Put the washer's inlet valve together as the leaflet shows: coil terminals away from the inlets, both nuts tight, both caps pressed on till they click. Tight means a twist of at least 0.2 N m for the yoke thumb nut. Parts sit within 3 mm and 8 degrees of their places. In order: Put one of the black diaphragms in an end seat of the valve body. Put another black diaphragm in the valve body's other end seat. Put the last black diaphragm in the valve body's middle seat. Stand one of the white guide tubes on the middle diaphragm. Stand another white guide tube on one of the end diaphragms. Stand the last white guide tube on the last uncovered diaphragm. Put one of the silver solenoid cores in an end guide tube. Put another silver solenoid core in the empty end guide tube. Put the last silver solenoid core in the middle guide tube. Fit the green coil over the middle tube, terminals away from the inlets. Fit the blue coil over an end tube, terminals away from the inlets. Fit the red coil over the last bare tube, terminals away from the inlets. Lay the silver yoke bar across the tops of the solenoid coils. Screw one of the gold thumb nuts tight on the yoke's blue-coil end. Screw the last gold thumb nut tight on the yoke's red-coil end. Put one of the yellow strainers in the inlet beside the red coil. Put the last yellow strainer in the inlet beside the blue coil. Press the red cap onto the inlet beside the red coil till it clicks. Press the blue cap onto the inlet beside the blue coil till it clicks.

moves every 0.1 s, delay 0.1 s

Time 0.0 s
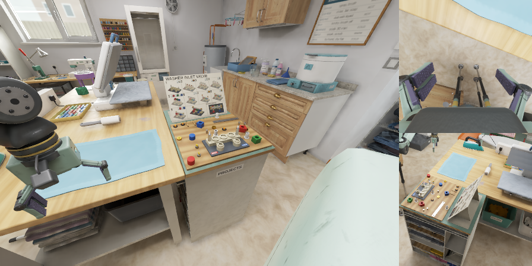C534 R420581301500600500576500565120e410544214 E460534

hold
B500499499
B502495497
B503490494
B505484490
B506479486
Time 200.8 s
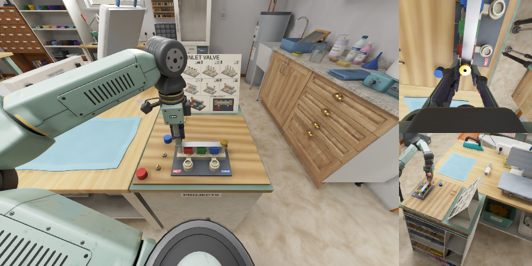C543 R479583331500600500512500401023e418543268 E500543

R500502500
R500501500
hold
R500501500500504500500
R500501500500523500500
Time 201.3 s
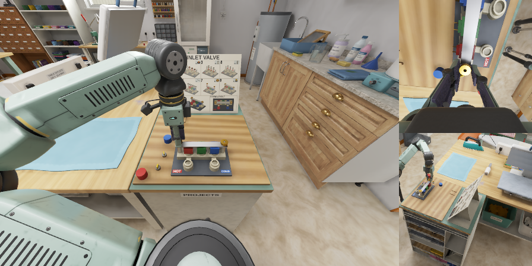C543 R479583331500600500510500401023e417543268 E500543

R500501500500543500500
R500501500500554500500e495519512
R500501500500558500500e498509505
R500501500500557500500e499504501
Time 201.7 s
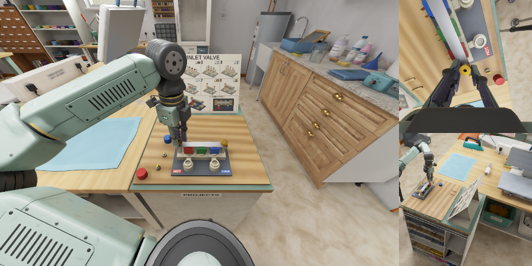C543 R479583331500600501443500418023e416550272 E500543

R501501500500556500500e499502500
R501501500500556500500e500499499
R501501500500556500500e500498498
R501501500500557500500e500501500
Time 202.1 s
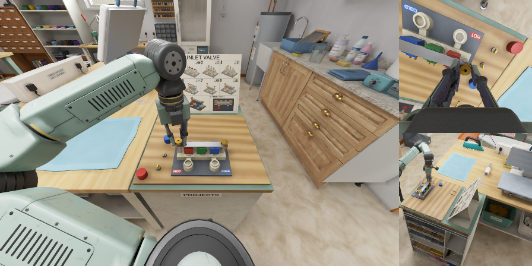C543 R478583331500600501401500485023e416550271 E500543

R501501500500558500500e500502502
R501501500499558500500e500499500
R502501500499557500500e501496499
R502501499500558500500e500500500
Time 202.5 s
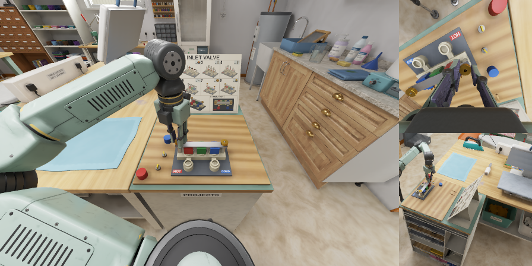C543 R478583331500600500422500562023e416549272 E500543

R502501499500558500500e500502502
R501501499500557500500e500500500
R501501499499558500500e500498499
R501501499499556500500e500500501
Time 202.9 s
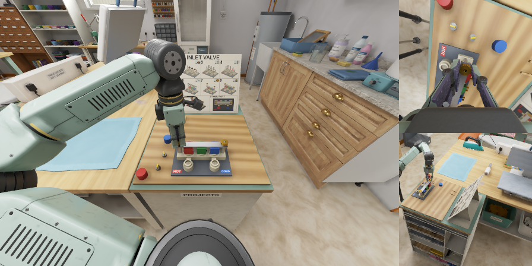C543 R478584331500600500493500600023e416549272 E500543

R501501499499556500500e500501502
R501501499499556500500e501498500
R501501498499557500500e501498499
R501500498499558500500e500500501
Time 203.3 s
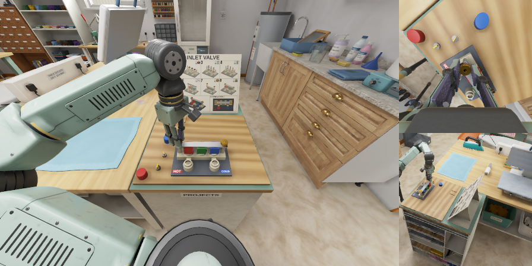C543 R479583331500600500568500573023e416549272 E500543

R500500498499557500500e500501502
R500500499500557500500e500499499
R500500499500556501500e500502502
R500500499500557501500e500504504
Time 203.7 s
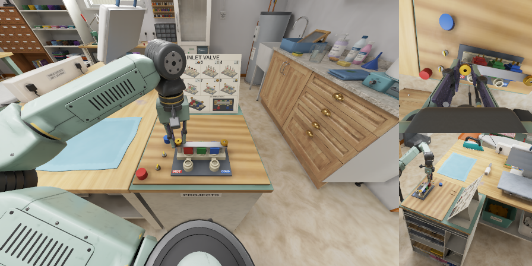C543 R479584331500600500600500499023e416550272 E500543

R500500499499552500500e498512509
R500500499499534500500
hold
hold
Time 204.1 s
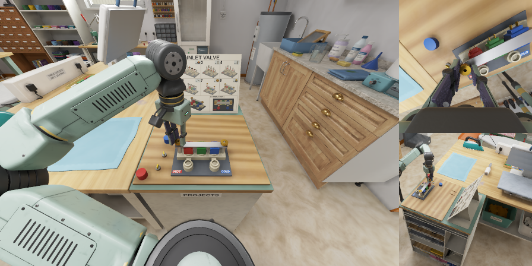C543 R479584331500600500587500451023e415554275 E500543

R500500499500500500500
R500500499500500500511
hold
hold
hold
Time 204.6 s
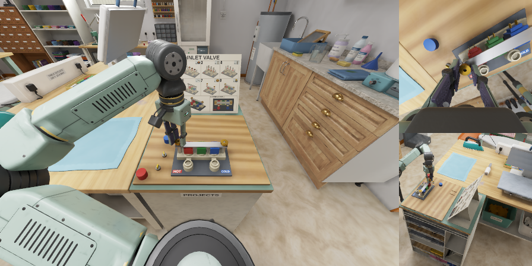C543 R479584331500600500587500451031e415554275 E500543

R500500501500496500500
R500500501500475500500
R499500500500452500500e506472481
R499500499500442500500
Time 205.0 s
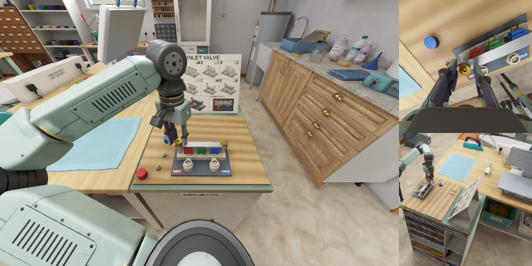C543 R479584331500600500596500472035e416548271 E500543

R500500500500439500500e506479486
R500500500500440500500e502494496
R500500500500439500500e499501500
R500500500500438500500e499501500
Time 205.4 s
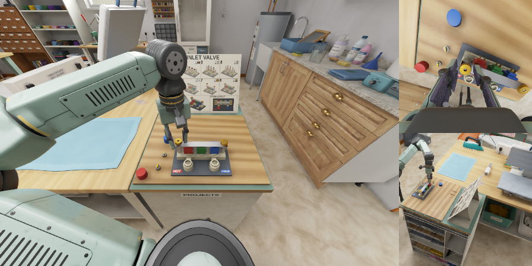C543 R478584331500600499582501558035e418543268 E500543

R500500500501440500500e499502500
R500500500501439500500e500500498
R500500500500439500500e500499498
R500500500500439499500e499502500
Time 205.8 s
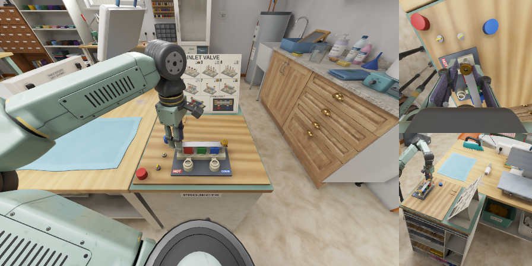C543 R479584331500600500507500600035e418543267 E500543

R500500500500439499500e499503501
R500500500500439500500e499502501
R500500500500439500500e501497498
R500500500500439500500e501497498
